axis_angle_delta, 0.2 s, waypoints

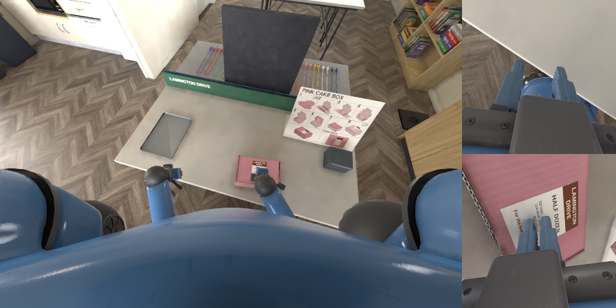R 357 -142 93, 50 -7 -87, 86 -13 50, 8. L 356 280 104, 37 5 -93, 13 -99 0, 40. Base. Head 0 63. Camera 93 0 842, 45 0 -89, 0 -100 0

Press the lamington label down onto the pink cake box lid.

right position: 3.1 -0.4 0.5; rotation: 0.03 -0.98 -0.19 0.9; gripper: 0.9
left position: 0.0 0.0 0.0
base: 0.0 0.0 0.0
